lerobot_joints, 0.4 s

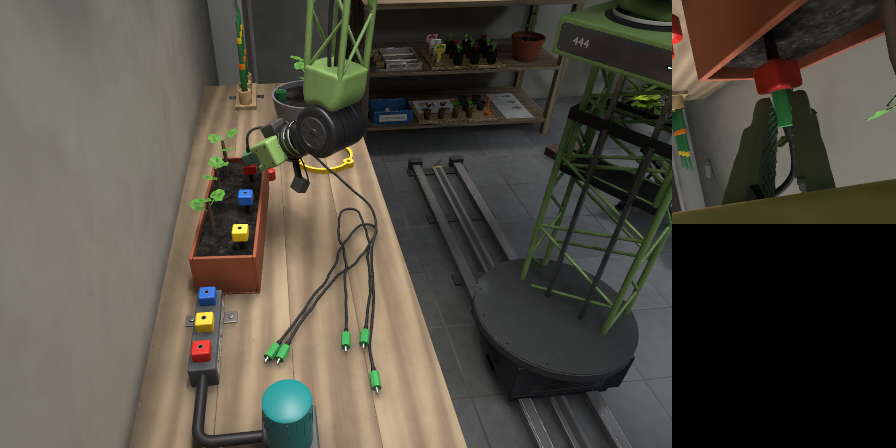R joints 11 63 111 65 -55 -6, 837 -330 125, 25 -80 -54, 95 30 0, 13. Torso joints 882. Base. Camera 1237 484 646, -48 -63 -61, -80 60 0
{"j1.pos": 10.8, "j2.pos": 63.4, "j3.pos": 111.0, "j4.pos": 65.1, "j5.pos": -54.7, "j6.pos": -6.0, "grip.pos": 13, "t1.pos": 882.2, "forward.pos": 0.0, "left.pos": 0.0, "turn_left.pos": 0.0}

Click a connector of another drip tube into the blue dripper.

{"j1.pos": 10.7, "j2.pos": 63.2, "j3.pos": 111.2, "j4.pos": 65.1, "j5.pos": -54.3, "j6.pos": -5.8, "grip.pos": 26, "t1.pos": 882.8, "forward.pos": 0.1, "left.pos": 0.1, "turn_left.pos": 0.0}
